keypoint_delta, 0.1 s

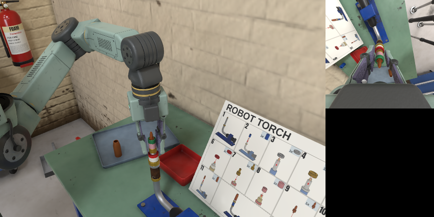R -55 436 556, 0 100 0, -97 0 -24, 26. Base. Camera 673, -3 51 86, 100 7 0

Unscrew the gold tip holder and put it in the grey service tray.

R500500500505500500495500500 B500500500
